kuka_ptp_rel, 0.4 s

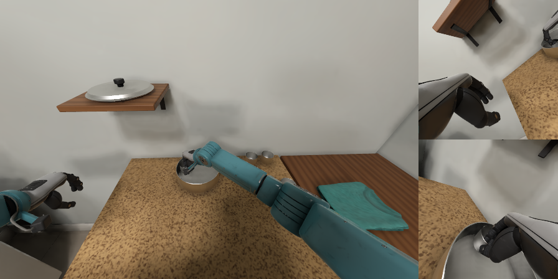R joints 69 -1 -62 55 37 -46 24, 656 69 823, 10 16 -98, 87 47 16, 5, tips 16 38 123, 18 58 125, 4 59 124. L joints 54 97 -62 137 24 -49 80, 459 388 932, 30 4 -95, -95 -12 -30, 31, tips 15 -24 124, 21 -70 126, 4 -70 125. Torso joints 253. Base. Head -3 35. Camera 178 -4 1324, 81 -4 -58, -5 -100 0

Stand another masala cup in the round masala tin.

R: PTP_REL {A1 0.09, A2 0.09, A3 0.07, A4 0.30, A5 0.01, A6 -0.28, A7 0.08}
R: GRIP(19.7)
R: SET_thumb({thumb_x -1.1, thumb_y -4.7, thumb_z 1.1})
R: SET_index({index_x 2.2, index_y 3.7, index_z 0.9})
R: SET_middle({middle_x 0.0, middle_y 1.8, middle_z 1.0})
L: GRIP(30.5)
